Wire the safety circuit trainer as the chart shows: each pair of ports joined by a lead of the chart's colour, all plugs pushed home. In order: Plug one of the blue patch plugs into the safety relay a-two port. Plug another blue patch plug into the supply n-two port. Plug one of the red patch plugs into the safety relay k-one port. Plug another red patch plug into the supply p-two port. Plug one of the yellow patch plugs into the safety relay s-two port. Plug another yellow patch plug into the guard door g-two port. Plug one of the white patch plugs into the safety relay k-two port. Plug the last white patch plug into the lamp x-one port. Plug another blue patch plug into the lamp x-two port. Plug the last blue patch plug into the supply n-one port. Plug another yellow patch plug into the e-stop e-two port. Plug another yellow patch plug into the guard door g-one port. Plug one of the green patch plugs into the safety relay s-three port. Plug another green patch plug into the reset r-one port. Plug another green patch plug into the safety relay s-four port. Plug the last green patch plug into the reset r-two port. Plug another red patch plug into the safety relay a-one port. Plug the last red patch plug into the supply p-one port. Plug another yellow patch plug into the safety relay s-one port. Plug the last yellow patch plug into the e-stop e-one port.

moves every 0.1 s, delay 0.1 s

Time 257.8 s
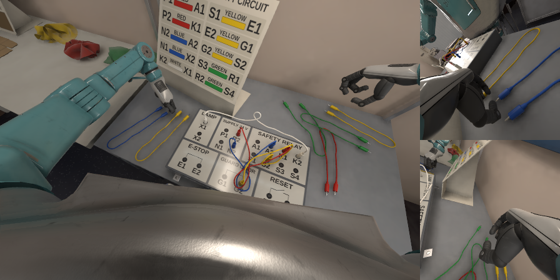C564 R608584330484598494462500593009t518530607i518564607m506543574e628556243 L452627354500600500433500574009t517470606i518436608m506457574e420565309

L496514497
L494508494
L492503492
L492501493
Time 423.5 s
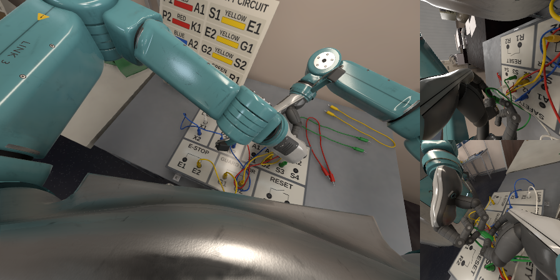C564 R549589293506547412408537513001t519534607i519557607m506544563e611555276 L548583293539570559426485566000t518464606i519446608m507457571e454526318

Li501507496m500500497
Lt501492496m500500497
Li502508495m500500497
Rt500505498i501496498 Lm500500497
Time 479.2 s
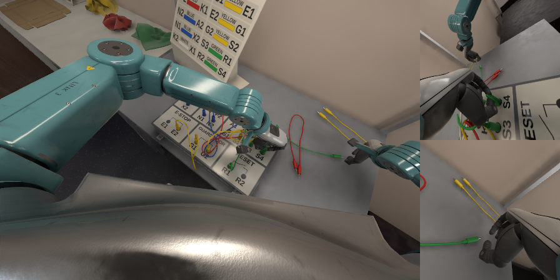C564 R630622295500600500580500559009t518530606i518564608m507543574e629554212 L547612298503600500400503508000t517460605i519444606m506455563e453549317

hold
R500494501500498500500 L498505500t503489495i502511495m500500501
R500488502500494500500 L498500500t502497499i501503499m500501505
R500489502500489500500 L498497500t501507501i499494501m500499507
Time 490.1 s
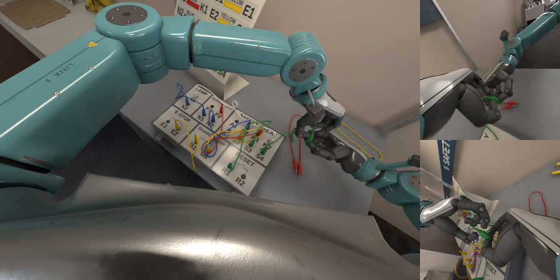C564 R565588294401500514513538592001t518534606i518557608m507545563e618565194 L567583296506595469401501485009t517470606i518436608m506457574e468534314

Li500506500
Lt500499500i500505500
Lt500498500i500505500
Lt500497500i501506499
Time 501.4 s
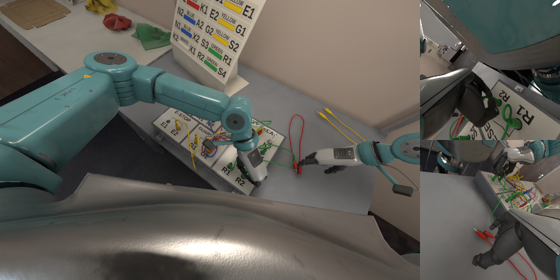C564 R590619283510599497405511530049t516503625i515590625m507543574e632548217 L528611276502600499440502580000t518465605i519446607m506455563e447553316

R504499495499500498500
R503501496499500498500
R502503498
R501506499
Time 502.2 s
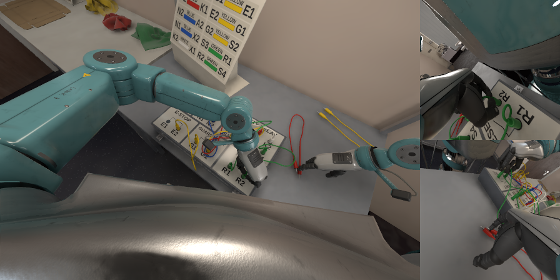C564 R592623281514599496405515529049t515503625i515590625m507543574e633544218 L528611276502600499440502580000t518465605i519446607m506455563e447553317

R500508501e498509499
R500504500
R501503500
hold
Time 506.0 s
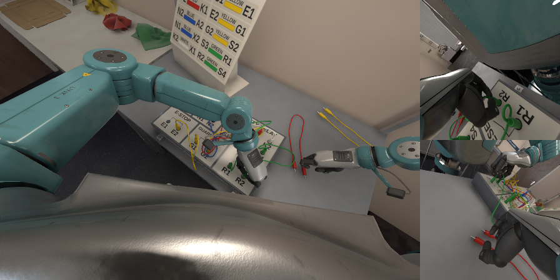C564 R589622284500600500404500529009t517529606i518563607m506544574e634533227 L528611276502600499440502580000t518465605i519446607m506455563e447552317

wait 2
R500498501
R500486501
R500472501
R500463501
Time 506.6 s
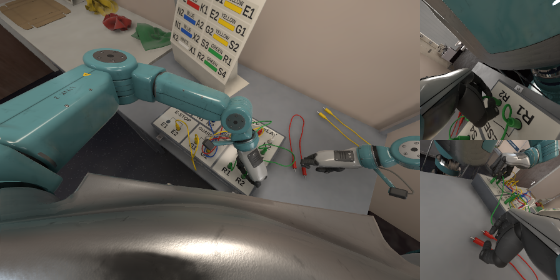C564 R589620284500600500404500529009t517529606i518564608m506543574e634536222 L528611276502600499440502580000t518465605i519446607m506455563e448552317

R501459500
R501458500499500500500
R501458500
R500457500
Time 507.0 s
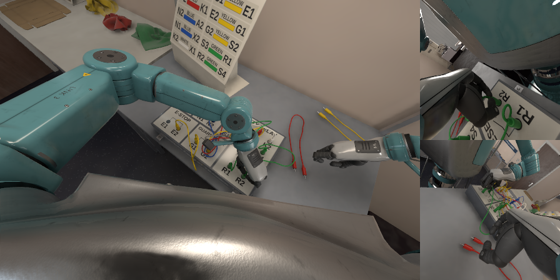C564 R589603284500600501405500530009t517529606i518564608m506543574e631547212 L528611276502600499440502580000t518465605i519446607m506455563e447552317

R500458500
R500466501
R500476501
R500488501
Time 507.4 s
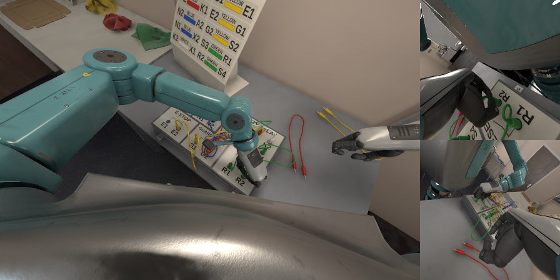C564 R589586284500600501405500530009t517529606i518564608m506543574e631547212 L528611276502600499440502580000t518465605i519446607m506455563e447552317

hold
hold
hold
hold
R502501502500501500500
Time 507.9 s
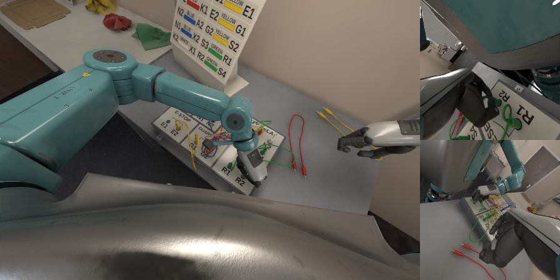C564 R589582284500600500404500530009t517529606i518564608m506543574e631547213 L528611276502600499440502580000t518465605i519446607m506455563e447552317

R503501505499503501500
R504501508499505501500
R506502511499507501500e500505504
R507503513499508502500e500507504
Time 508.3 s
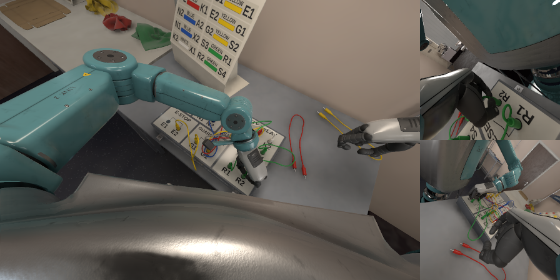C564 R590583286499600499406499535009t517529606i518564608m506543574e632546214 L528611276502600499440502580000t518465605i519446607m506455563e447552317

R509503516499510503500e499509506
R510503518499511502500e499509507
R510504520499512503500e499509509
R510505523498513503500e499510512
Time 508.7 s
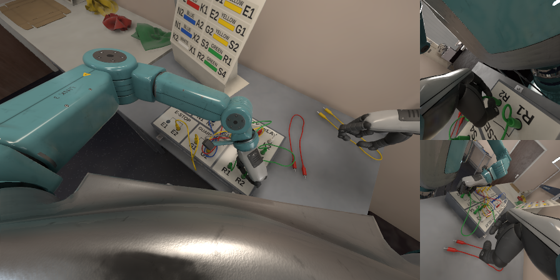C564 R594584293495600498413497548009t517529606i518564608m506543574e631549216 L528611276502600499440502580000t518465605i519446607m506455563e447552317

R511504525498514503500e499509513
R511504526498514503500e499508515
R510504527498514503500e499507516
R510504528498514503500e499506517
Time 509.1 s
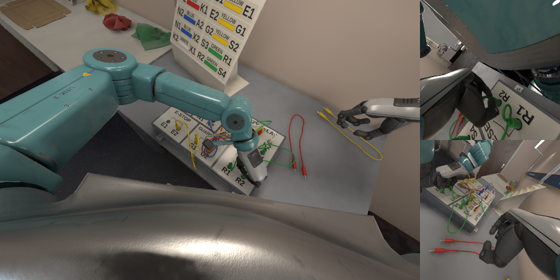C564 R598586303489599496424495565009t517529606i518564608m506543574e631552222 L528611276502600499440502580000t518465605i519446607m506455563e448552317

R510503528497514502500e499504518
R510502528497513502500e499503519
R510501528498512502500e500499518
R510501526498512501500e500497517
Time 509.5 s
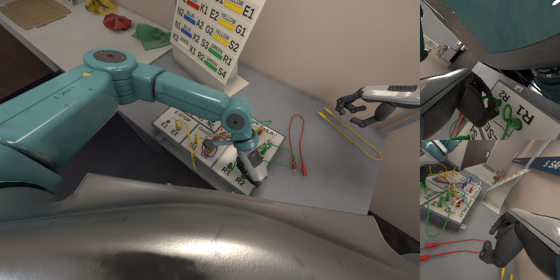C564 R602586315485599494439496579009t517529606i518564608m506543574e631554230 L528611276502600499440502580000t518465605i519446607m506455563e448552317

R509499525498511500500e500495515
R509498523498510500500e499496515
R509498521499509499500e499496514
R508498518499508499500e500494511
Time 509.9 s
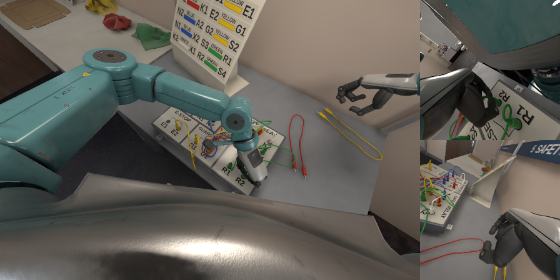C564 R606586324483598493452498588009t517529606i518564608m506543574e630553238 L528611276502600499440502580000t518465605i519446607m506455563e448552317

R508498515499507499500e500493509
R507498512500506499500e500495507
R505498509500505499500e500496505
R503499507e500497504
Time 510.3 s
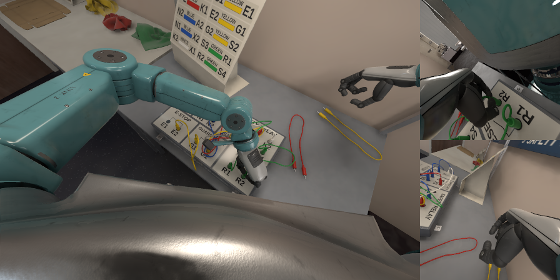C564 R608585330484598493460500592009t517529606i518564608m506543574e630551242 L528611276502600499440502580000t518465605i519446607m506455563e447552317

R502499504500501500500
hold
hold
L500500501500500500500
hold
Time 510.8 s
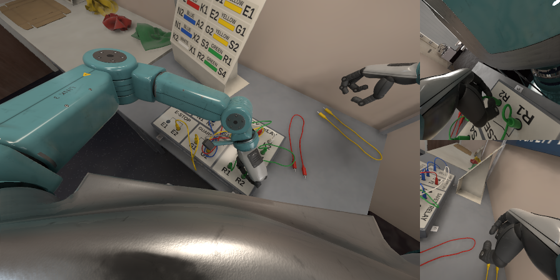C564 R609584331484598493462500593009t517529606i518564608m506543574e630550243 L528611276502600499440502580000t518465605i519446607m506455563e447552317

hold
hold
L500500500
hold
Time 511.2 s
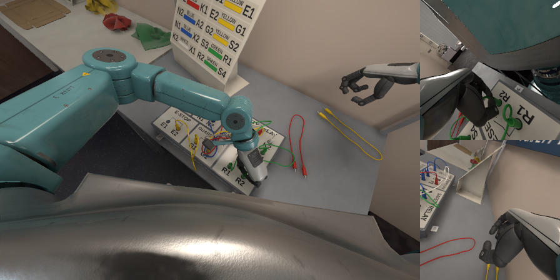C564 R609584331484598494462500593009t517529606i518564608m506543574e630550243 L528611276502600499440502580000t518464607i519446608m506455563e447552317

hold
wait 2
R496507493500498500500 Lt502486492i503513491
R492513485500495499500 L500501500t501493496i501504495m500502503
R490516480501490498500 L499504501t500503500i499493499m500502509
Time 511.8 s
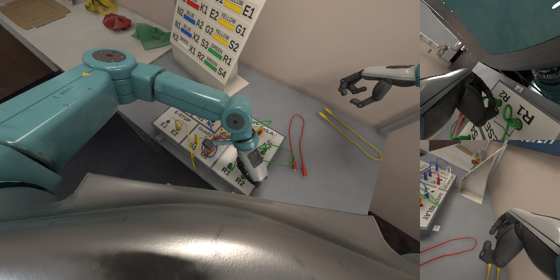C564 R608586329484599493460500592009t517529606i518564608m506543574e630550242 L528611276502600499440502580000t518464607i519446608m506455563e447552316

R489517479501485498500 L498506502500500501500t500507500i499489499m500501507
R489518479501483498500 L499497501t500509501i499488500m500500506
R489519478501482498500 L499485500t500510503m500500504
R488519478501482498500 L500471500t500504501i500498501m500499506
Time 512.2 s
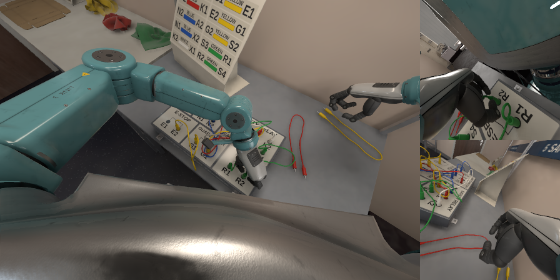C564 R603593320489599492442500581009t517529606i518564608m506543574e632549236 L527610276501600499440501580010t518470606i518435607m506457571e447552316

R488518478502482499500 L500466500t499500500
R489518478502483499500 L500474500t500499499m500499501
R489519478502483498500 L500487500m500500499
R488519478502482498500 L500496500
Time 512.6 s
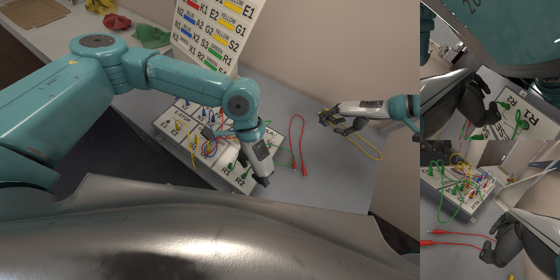C564 R599601311494600493423500563009t517529606i518564608m506543574e632548232 L527598276501600499440501580012t517472607i518434608m507456575e447546318

R488519478502482499500
R489519478501483499500
R490519478502483499500
R489519478502483499500
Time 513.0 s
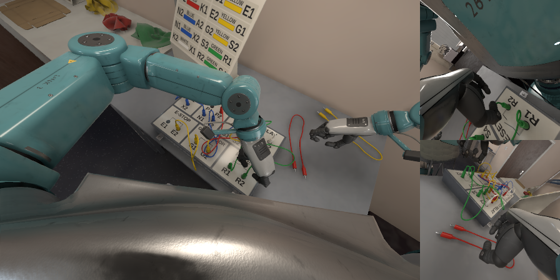C564 R594609301498600495409500541009t517529606i518564608m506543574e632548229 L527598276501600499440501580012t518472606i518435608m507456575e447545318

R489520479502483499500
R489521480502482500500
R490521481502483500500
R493517486502487500500
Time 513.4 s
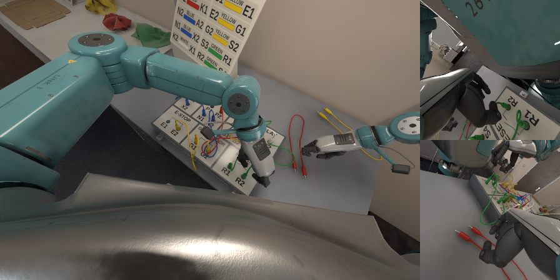C564 R589618293499600498401499516009t517529606i518564608m506543574e632550228 L527598276501600499440501580012t518472606i518435608m507456575e447546318

R496511491501491500500
R498506496
R499503499500498499500
hold
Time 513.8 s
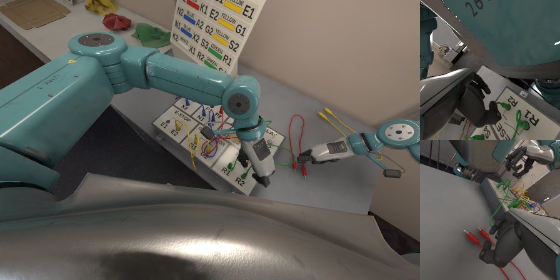C564 R588622289499600500400499505009t517529606i518564608m506543574e631552228 L527598276501600499440501580012t518472606i518435608m507456575e447546318

R500500500500500500500
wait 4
R500500499
hold
hold
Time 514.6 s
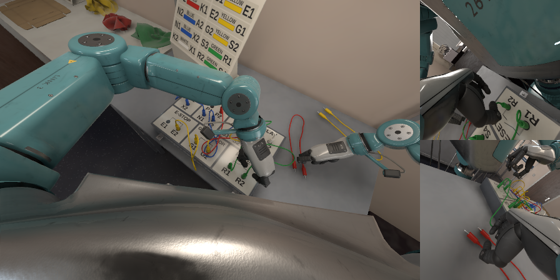C564 R588622289500600500400500504009t517529606i518564608m506543574e631552228 L527598276501600499440501580012t518472606i518435608m507456575e447546318

hold
R500504494500502500500
R500508488500503500500
R500512486500504500500
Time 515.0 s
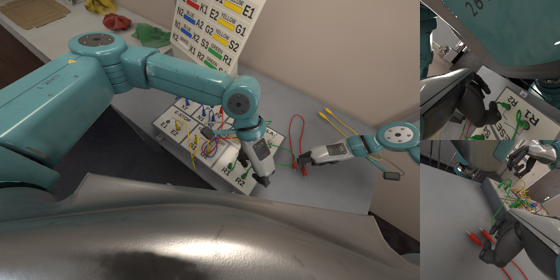C564 R588624287500600500400500506009t517529606i518564608m506543574e632551227 L527598276501600499440501580012t518472606i518435608m507456575e447546318

R500515487500504500500
R500516490500503500500
R500515494
R500512497
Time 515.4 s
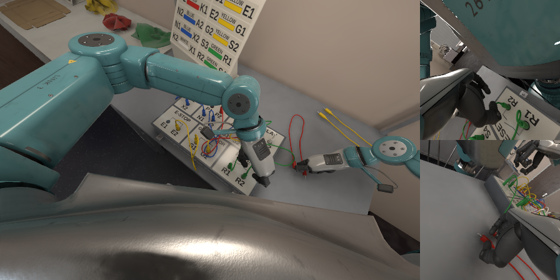C564 R588630283500600500401500511009t517529606i518564608m506543574e632549224 L527598276501600499440501580012t518472606i518435608m507456575e447546318

R500508499
R500504500
hold
hold
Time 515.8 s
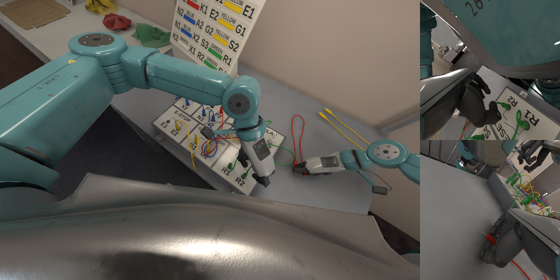C564 R588633282500600500401500511009t517529606i518564607m506543574e632551224 L527598276501600499440501580012t518472606i518435608m507456575e447546318

Rt500502500i500498500 L502497502500499500500
Rt500505500i500495500 L503495504499497499500
L504493505499497499500
Ri500495500 L503493506499497500500
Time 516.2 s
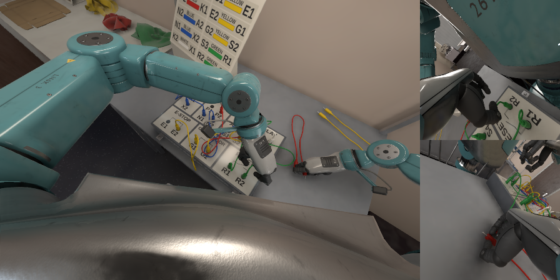C564 R587633282500600500401500511007t517531606i518563608m506543574e632551224 L528597277501600498438502579012t518472606i518435608m507456575e446545318

Ri500495500 L504494506499496500500e499494501
R500500500i500500501 L504494506498496499500e498495501
R499496501t500499499i500499499m500500499 L504492506498496499500
R497491501t501502498i501497497m500500497 L505491508498495499500
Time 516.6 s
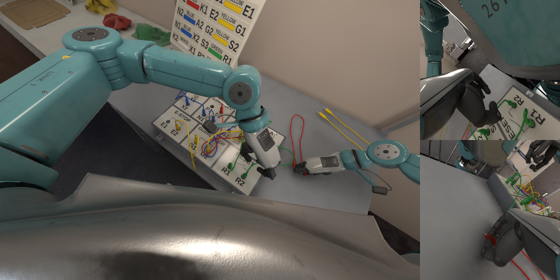C564 R587632282500600500401500511002t517534606i518559608m506543574e632551224 L530594279502600496434505575012t518472606i518435608m507456575e446543319

R494487502504498500500t501500499i501497498 L507491509498495499500
R492486503508496499500t501502499i501497499m500500497 L507491509498495499500
R489485503512493499500t500502500m500500497 L507491509498495499500
R486483504515491500500m500500497 L507490509498494499500
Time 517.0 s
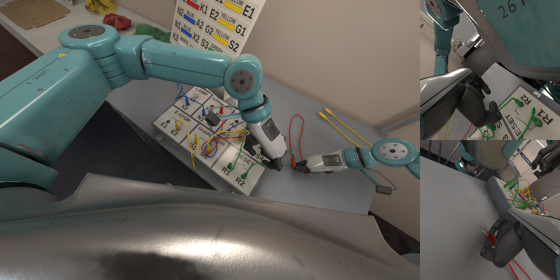C564 R585627284501600508400500507002t518534605i519558607m506543571e632547224 L532589283504600493428508569012t518472606i518435608m507456575e445542319

R485481505516491500500i500497499m500500497 L507490509499494499500
R485481505516491501500t500503499m500500497 L507491509499494499500
R484482505516491501500m500500497 L507491510498495498500
R484483505516491502500i500497499m500501498 L507491510498495498500
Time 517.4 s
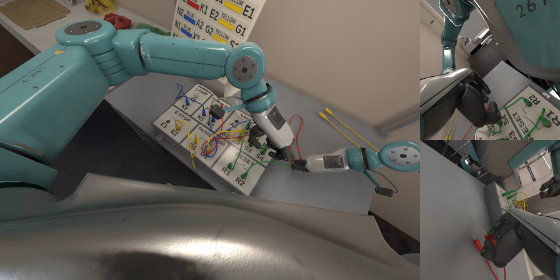C564 R578619286498595531400500493001t518534606i519557607m506543567e634539222 L536585287506599491423510563012t518472606i518435608m507456575e445541319

R484483506516491502500 L507492510498494499500
R484483505515491503500m500501499 L507491510498494499500
R484483505515491503500 L507491510499495498500
R483484506516491504500 L507491509499495498500
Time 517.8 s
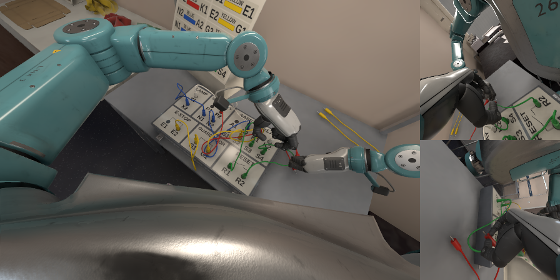C564 R571611289489585551402500480002t518534606i518557608m506544565e634534222 L539581291509599489418514556012t518472606i518435608m507456575e445541319

R483484506516491504500 L508492510498494498500
R484484506516491505500 L508492510498494498500
R484484506515490506500 L508492509498495499500
R483483506515490506500 L508492510499495499500
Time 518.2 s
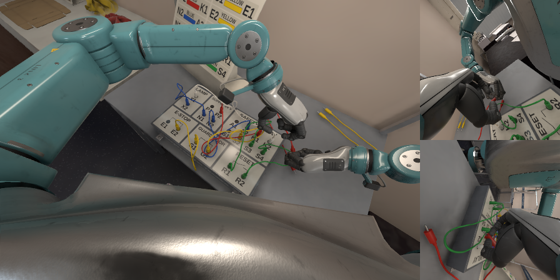C564 R564604292478573565405500469002t518534606i518557608m506545565e634532221 L542578295513598488415517550012t518472606i518435608m507456575e445540319

R483484506515491506500 L507493509499495498500e501493501
R483485506515491506500 L506494509499495498500e500494501
R486488505512493506500 L504496506e500499500
R490491504508495505500 L503498503500498499500e501502499
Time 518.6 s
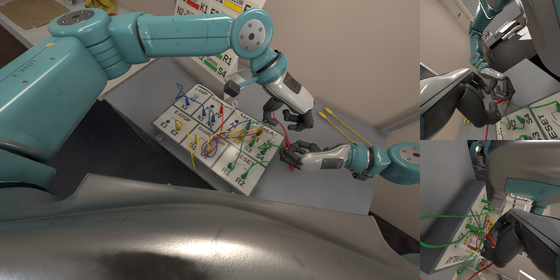C564 R556596295461553576411500455002t518534606i518557608m506545565e634535222 L545575299516598487412520542012t518472606i518435608m507456575e446537319

R492493503506495504500 L502500502
R492493503506495503500e499514499 L501500502499499500500
R490491504508494504500e497524495 L502500502499499500500
R487488504511493507500e493537491 L503499503500498499500
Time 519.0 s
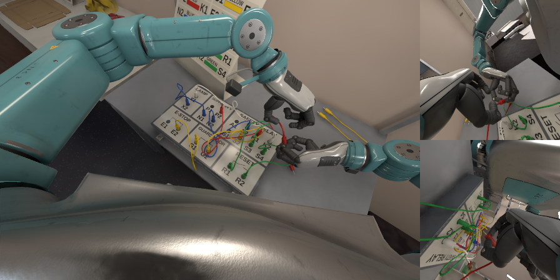C564 R552593297453543577414499448002t518534606i518557608m506545565e634539222 L546575300516598486411521541012t518472606i518435608m507456575e447539319

R488487505512493508500e491539492 L504498503500498499500
R490490504509495506500e492530495 L504499504499498499500
R494494503505497503500e494520497
R497498501e496512498 L501501501500499500500
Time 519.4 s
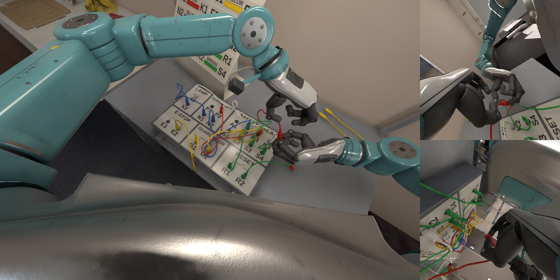C564 R547587298443527578419500441002t518534606i518557608m506545565e631553219 L547574301518597486410522538012t518472606i518435608m507456575e447539319

R499499500 L501501500
R500499500500500501500
hold
hold
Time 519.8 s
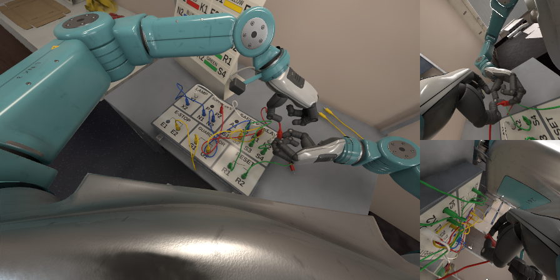C564 R546586298442526577420499440002t518534606i518557608m506545565e630556218 L548574301518597486410522537012t518472606i518435608m507456575e447539319

hold
hold
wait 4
L499501500499498500500
L499501501498495501500
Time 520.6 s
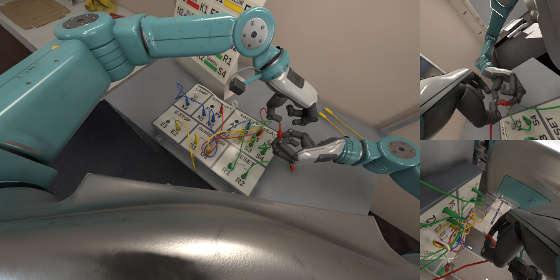C564 R546586298442526577420499440002t518534606i518557608m506545565e629556218 L548574301518597486410522537012t518472606i518435608m507456575e447539319

L499502501497494501500
L499502500496494501500
L499503500496494502500e496496500
L499503501496494502500
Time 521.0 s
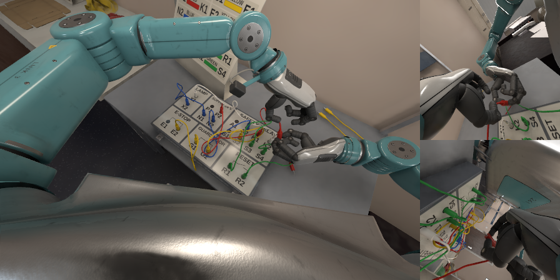C564 R546586298442526577420499440002t518534606i518557608m506545565e629556218 L547575301518597483407522529012t518472606i518435608m507456575e446538319

L499503500496493501500
L499503500496493501500
L499502500497494501500
L499503500497494501500
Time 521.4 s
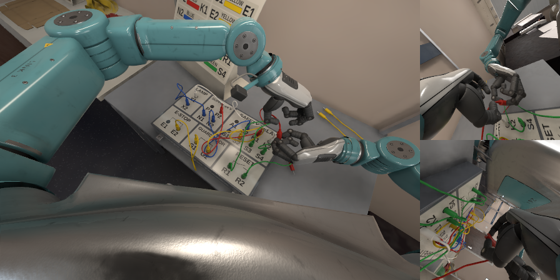C564 R546587299442526577420499440002t518534606i518557608m506545565e629557218 L547577302518596479404521519012t518472606i518435608m507456575e444538319

L499503500496493501500
L499503500496493501500
L500502500496494500500
L500502500496494500500
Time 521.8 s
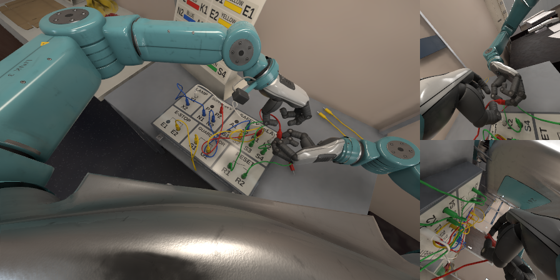C564 R546587299442526577420499440002t518534606i518557608m506545565e629557218 L546578301518595476402521508012t518472606i518435608m507456575e443537319

L499503499496494500500
L499503499496493500500
L500503500496493500500e497495501
L500503500496494500500
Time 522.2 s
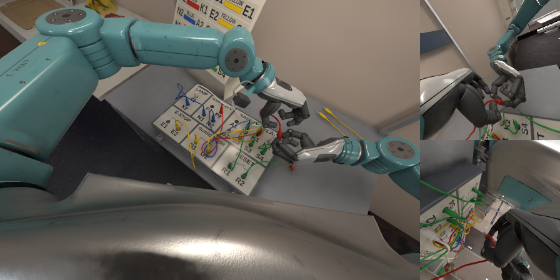C564 R546587299442526577420499440002t518534606i518557608m506545565e629557218 L546579301521594472402521498012t518472606i518435608m507456575e441537319

L500503500496494500500
L500503499496494500500
L500504498497495500500
L500505498498496500500
